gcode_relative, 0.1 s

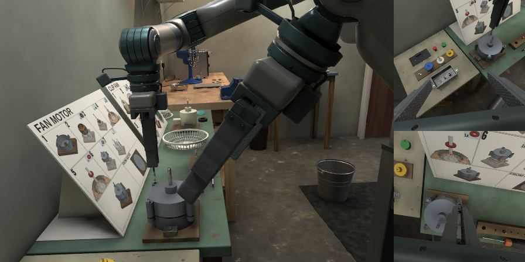R 603 -66 139, 0 0 -100, -18 -98 0, 8. L 520 217 235, 45 -36 -82, -63 -78 0, 128. Base. Camera 603 570 403, -16 -94 -30, -98 18 -5

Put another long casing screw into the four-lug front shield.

T1 G91 G1 X0.1 Y0.0 Z-2.4 A0.0 B0.0 C0.0 S0.0
